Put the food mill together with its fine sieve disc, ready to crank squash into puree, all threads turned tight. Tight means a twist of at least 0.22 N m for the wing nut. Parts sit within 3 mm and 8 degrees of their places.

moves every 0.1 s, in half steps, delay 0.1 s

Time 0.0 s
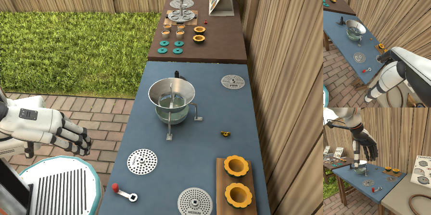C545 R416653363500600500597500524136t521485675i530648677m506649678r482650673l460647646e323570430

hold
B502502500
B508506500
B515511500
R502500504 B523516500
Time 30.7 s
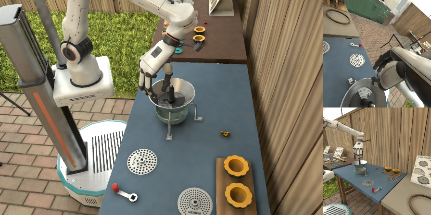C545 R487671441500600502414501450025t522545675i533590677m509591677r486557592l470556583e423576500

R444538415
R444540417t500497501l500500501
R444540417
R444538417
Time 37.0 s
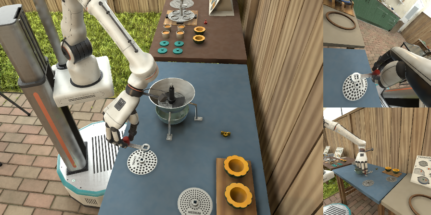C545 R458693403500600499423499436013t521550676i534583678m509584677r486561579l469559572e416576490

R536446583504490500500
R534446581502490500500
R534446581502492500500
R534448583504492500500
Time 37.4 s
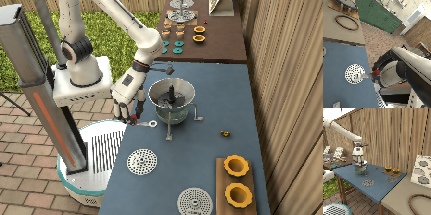C545 R465681421500600498428499431013t521550676i534583678m509584677r486561579l469559572e409572501

R536446583504490500500
R536446583504490500500
R536450583504490500500
R538462585502492500500
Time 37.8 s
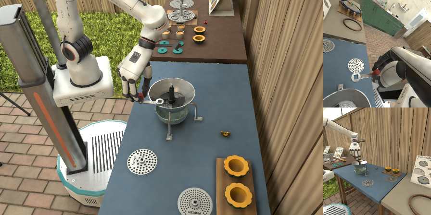C545 R472670439500600499433499426013t521550676i534583678m509584677r486561579l469559572e402570509

R538474589502490500500
R536492585504490500500
R531506573504492500500
R525512554
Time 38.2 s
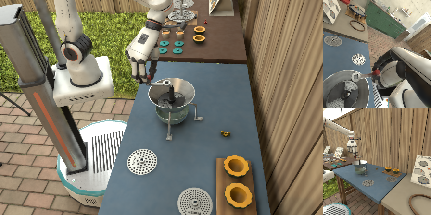C545 R479664458500600498438499421013t521550676i534583678m509584677r486561579l469559572e400570511

R515510536504498498500t504528490i496483494
R506506518504498498500
R502502504
hold
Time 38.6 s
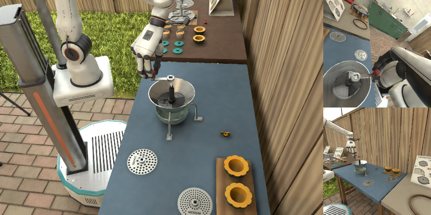C545 R483666467500600499440500420013t521549676i534583678m509584677r486561579l469559572e401570512

hold
hold
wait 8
R498500498
hold
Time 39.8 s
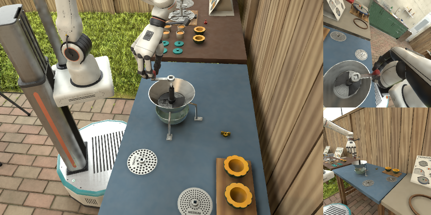C545 R483666467501600500440500420013t521549676i534583678m509584677r486561579l469559572e401570512

hold
hold
R498508500498500498500
R498518500498500496500
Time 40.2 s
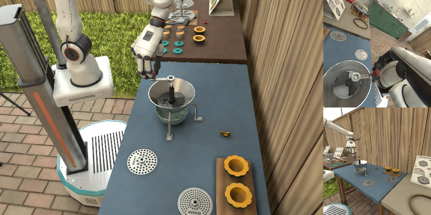C545 R483666466501600500440500420013t521549676i534583678m509584677r486561579l469559572e401570512

R498522500498500494500
R496520500500500492500
R496516498502500494500
R496512496504500494500
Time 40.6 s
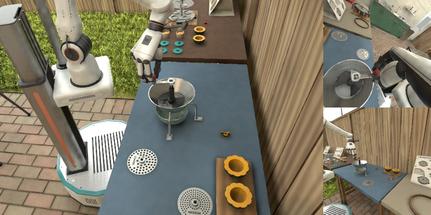C545 R483671466505600499441502420013t521549676i534583678m509584677r486561579l469559572e400570512

R496510496506500494500
R496510498506500496500t504525491i497484494m499489496
R496508496506500496500t505528489i497483493m499488495
R496508496506500496500t504526491i497484494m499489496
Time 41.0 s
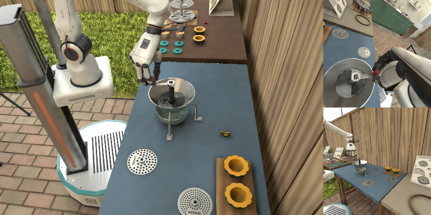C545 R482674466508600504441508420013t521549676i534583678m509584677r486561579l469559572e399570512

R496508496t504521493i497487495m500492496
R496508498t504522492i497486495m500491496
R496508498
R498506500
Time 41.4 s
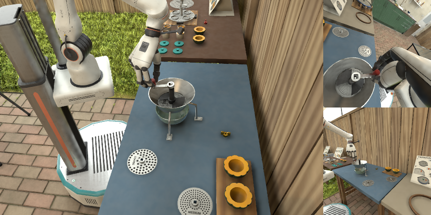C545 R482676465510599506441510420013t522549676i534583678m509584677r486561579l469559572e398570512

R500504500
R500504500
R500502502
R498500506
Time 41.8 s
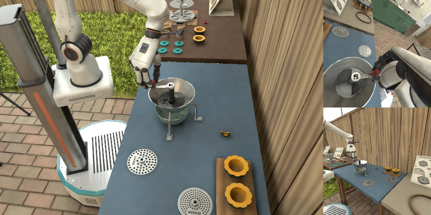C545 R482677465510599506441510420013t522549676i534583678m509584677r486561579l469559572e398570512

R498500508
R500500506
R502500504
R502500504
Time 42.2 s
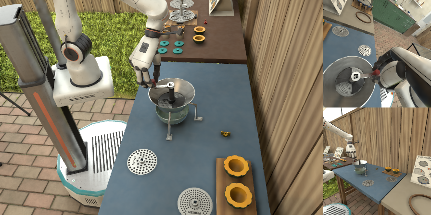C545 R482678467510599505441510420013t522549676i534583678m509584677r486561579l469559572e398570512

R504500502
R504500500
R504500500496500502500
R504498500492500504500
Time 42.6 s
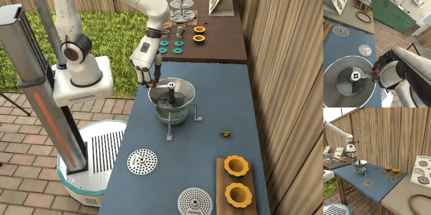C545 R483678467509599505441510420013t522549676i534583678m509584677r486561579l469559572e399570512

R504500502490500506500t503524492i496485494
R502502502490500506500t503527490i496483493m499489495
R502504502492500506500t504528490m499488495
R500504500494500506500
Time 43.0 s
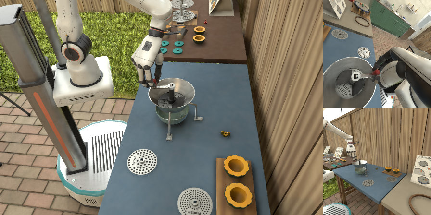C545 R483678467505600498440501420013t522549676i534583678m508584677r486561579l469559572e402570512

hold
R498502500498500502500
hold
hold
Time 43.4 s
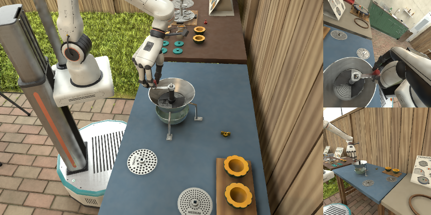C545 R483679467502600495441498420013t522549676i534583678m508583677r486561579l469559572e405571512

hold
Rt502515496i498491497m500494498
Rt500501500i500499500m500499500
Rt500499500i500501500m500501500
Rt500499500i500502500m500502500
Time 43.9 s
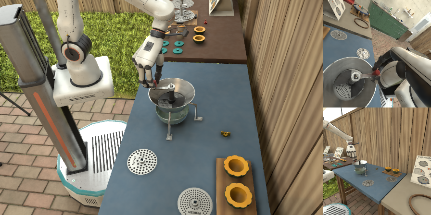C545 R483679467502600495441498420015t521547677i534584678m508584678r486561579l469559572e405571512

Rt500499499i500502499m500502499
Rt500498500i500502500m500503500
Rt500491500i500509500m500509500r500498505l501498504
Ri500509500m500509500l500498504
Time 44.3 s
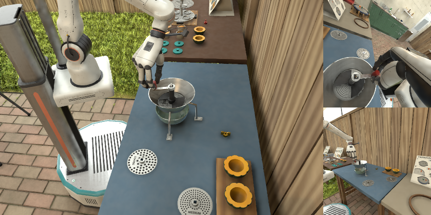C545 R483679467502600495440498420021t521545676i534587678m508588677r486561579l469559572e405571512

Rt500494500r500496506l501497508
Rm501502500r500498507l500499505
R500488500502498500500r500499506l500500505
R500470500502496502500r500501505l501500502
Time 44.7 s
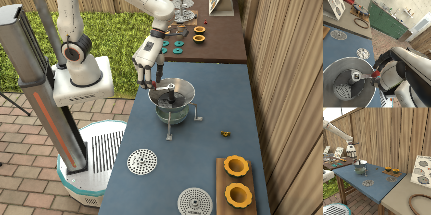C545 R483679467502600495441498420036t521538676i534595678m509596677r486557588l469556580e405571512

R512454494504492502500r500500503l501500502
R534444483506486504500r500500503l501500502
R555460473506484504500t500505500i500496500m500496500l500499503
R577492466502484502500
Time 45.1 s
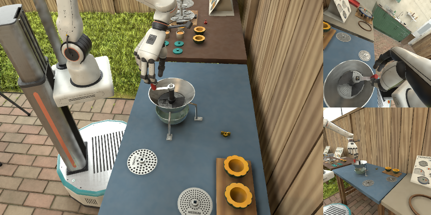C545 R488668465500600499447499415036t521538676i534595678m509595677r486557593l470556583e404571512

R589518462500486500500i500496500m500496500
R593526460500486498500t500503499i499499500m500499500l501500500
R591528460498486498500t501511497i499495499m499495499r500500497l501501497
R589528460498486498500t500501500i500499500m500499500r499500500l501500500
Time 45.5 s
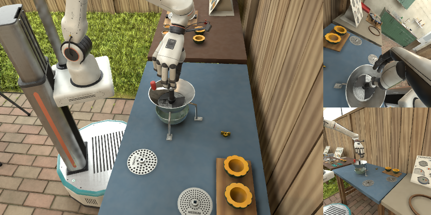C545 R507672457499600500457500410026t521544676i533591678m509591677r486557594l470555585e419574508

R591528460500486496500t501507498i500496499m500496499r500500498l500500498
R589526460500486496500t500496501i500501500m500501500r500500502l500500501
R589528460498484496500t500495502i500502501m500501501l500500501
R587536460498484496500
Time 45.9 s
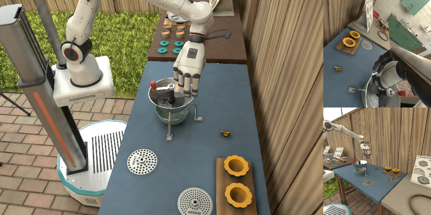C545 R527678449498600500466500406019t522548675i533588677m509588677r486557593l470556584e436582504

R583544462498486496500m500501501
R579554464498484496500
R571564469500484496500
R563572471500484496500
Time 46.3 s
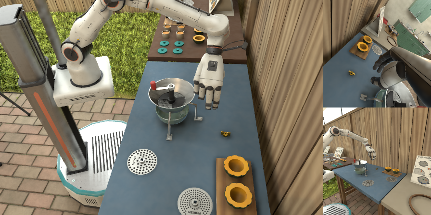C545 R546688441498600500477499403026t521543677i534591678m509590678r486557594l470555585e451594499

R553580473498484496500
R546586477498484496500
R536588481498486494500
R526582487500488494500
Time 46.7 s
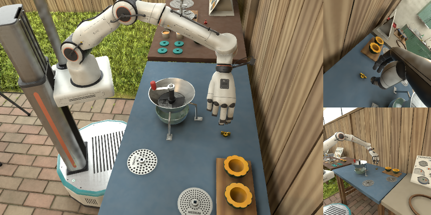C545 R557706436498600500489500401026t521543677i534591678m509590678r486557594l470555585e462607495

R518566492500490496500
R512546494498492496500
R504526498
hold
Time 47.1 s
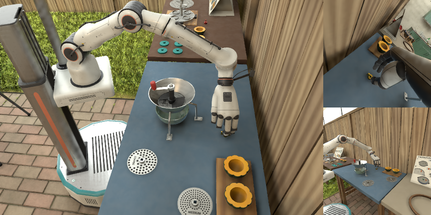C545 R561719434499600500496500400026t521543677i534591678m509590678r486557594l470555585e466615493

hold
R500498502500500500500
hold
hold
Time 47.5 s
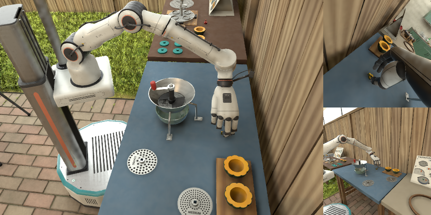C545 R561720434500600499495499400026t521543677i534591678m509590678r486557594l470555585e466615493

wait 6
R496496502
hold
hold
hold
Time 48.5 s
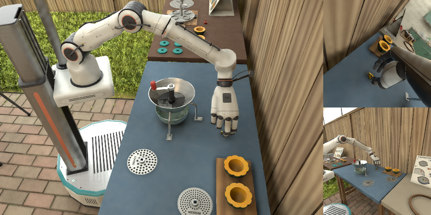C545 R561720434500600499495499400026t521543677i534591678m509590678r486557594l470555585e466615493

R498514502
R498528502t500505500i500497500m500497500
R498532502t500507500i500494500m500495500
R498522500t500507500m500495500
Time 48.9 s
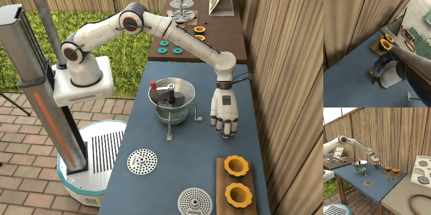C545 R561725434499600500496500400022t522545677i534589678m509588678r486557594l470555585e467617493

R498510500t500506500i500494500m500495500
Rt500506500i500494500m500495500
Rt500501500i500494500m500495500
Ri500494500m500495500
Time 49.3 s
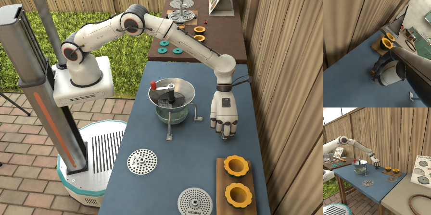C545 R561727434500600499495499400008t522552677i534581679m509582678r486557594l470555585e468618492

Rt500498499i500499499m500495500
Rm500495500
Rt500505499i499496499m500499499
Rt501511498i499493499m500497498r500500497l501500497
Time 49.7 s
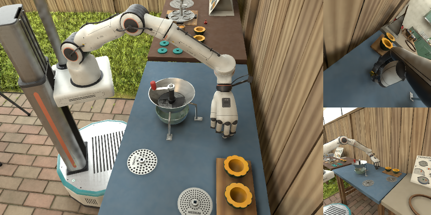C545 R561727434500600499495499400006t521550677i534579678m509576678r486557594l470555585e468618492

Rt501512498r500500496l501501496
Rt501511497i499494498m500496498r500500496
Rm499495497r500500496l501501496
Rr500500496
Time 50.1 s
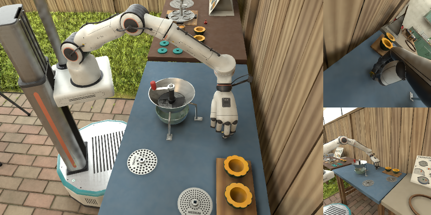C545 R561727434500600500495500400000t521555677i534576678m509577678r486557590l470556581e468618492

Rt501510497i499494498m499493497r500500496l501501497
Rr500501496l500501497
R498496500r500501496l500501497
R498478502500494500500
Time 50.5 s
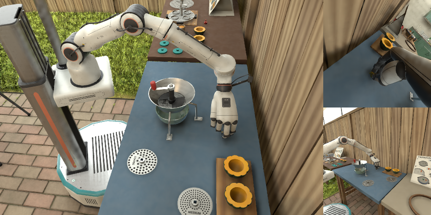C545 R561727434500600500495500400000t521555676i534575678m509576678r486557585l470558576e468618492

R498456502500488498500m500494497r499501497l500501497
R492428504500482498500t501512496r499501497
R482412508500476500500t502513496i498494498m500493497r499502498l500501498
R470402515500472500500t502515495i498493498r500502498l500501499
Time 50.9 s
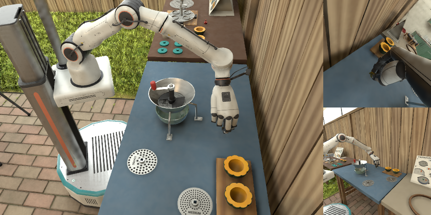C545 R560716435500600500506499400000t521555676i534575678m509576678r486558581l469559573e464611493

R456406523500472500500m499492496r500502499
R443414531500472500500t501515495i498493497r500502499
R433424537502472502500
R427428539502472502500
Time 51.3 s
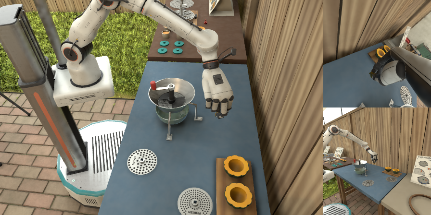C545 R550697440501600499528499404000t521555676i533574678m509576678r486561580l469560572e448592497

R425430540502474502500
R425430542502474502500
R427432541502474502500
R427432539502472502500
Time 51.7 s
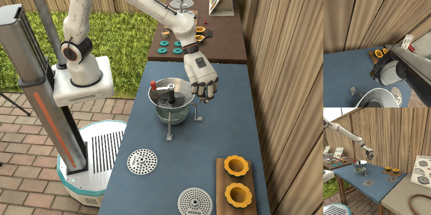C545 R534682448501600499547499412000t521555676i533574678m509576678r486561579l469560572e426577503

R425434540502472502500
R419442544502472502500
R417458546502472502500
R421482544502474502500
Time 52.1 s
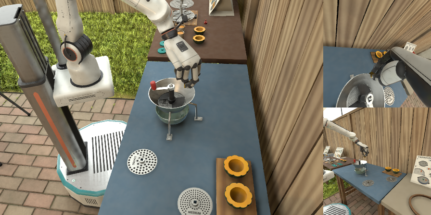C545 R517669457501600498565498424000t521555676i533574678m509576678r486561579l469560572e402570510

R427500541504476502500
R447510531504482502500
R464510519502490502500
R484506508
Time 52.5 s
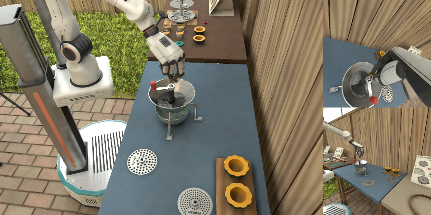C545 R503669464501600499576498435000t521555676i533574678m509576678r486561579l469560572e384570516

R496502502502498502500
Rt501510497i499496499m500494498
Rm500494497
hold
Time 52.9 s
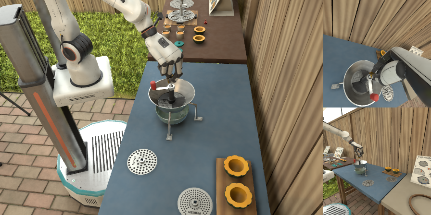C545 R502670465501600500577499436000t521555676i533575678m509576678r486561579l469560572e382570517

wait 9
R500500500
hold
hold
hold
R502504500502500504500
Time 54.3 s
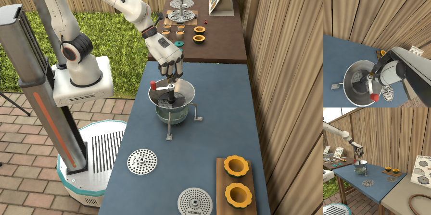C545 R502670465500600500577500436000t521555676i533574678m509576678r486561579l469560572e382570517

R502508500502500506500
R502512500502500506500
R502510500
R502512500
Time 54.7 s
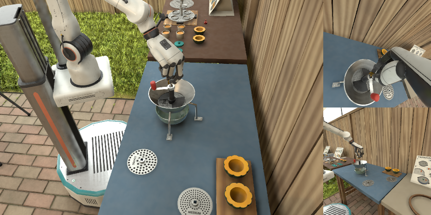C545 R502672465497600501577503436000t521555676i533574678m509576678r486561579l469560572e385570516

R500514500
R498514500
R498514500500504500500t501511496
R498510500500516500500
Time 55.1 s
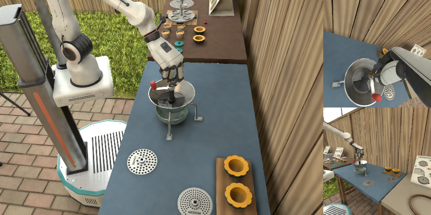C545 R502675465497600501577503436000t521555676i533574678m509577678r486561579l469560572e386570515

R500502500500530500500
R498502500500538500500t502512496
R498500500500538500500t502514496i499495498m499492496
R498500500500540500500t502516495m499491496
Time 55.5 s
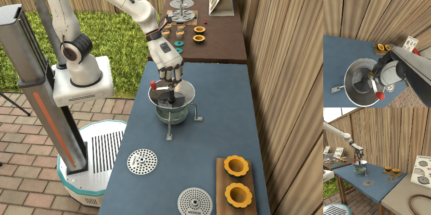C545 R502675465497600502561503421000t521555676i533574678m509577678r486561579l469560572e388570514

R500500500500536502500i499494498
R500498500500522502500
Rt502515495
hold
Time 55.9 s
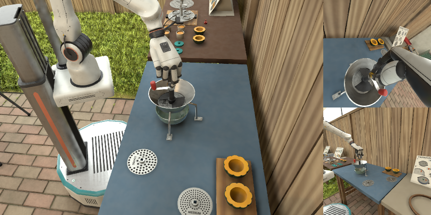C545 R502675465498600503543503410000t521555676i533574678m509577678r486561579l469560572e392570513

R500500500500500500500t502510497i499497499m499493497
hold
Rt502511497
Rt502509497m500495497
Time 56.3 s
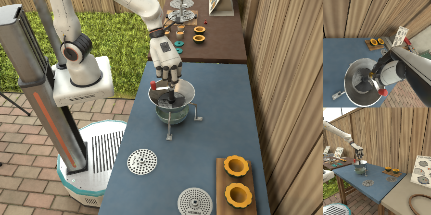C545 R502675465497600503543503410000t521555676i533574678m509577678r486561579l469560572e392570513

Rt501503499i500499499m500498499
Rt500499500i500501500m500501500
Rt500499500m500501500
Rt500498500i500502500m500502500
Rt500498500i500503500m500503500
Rt500494500i500508500m500506500r500499502l500499502
Rt501487500i500513500m500511500r500500505l500500504
Rt501479500i500515500m500514500r500498505l500498505
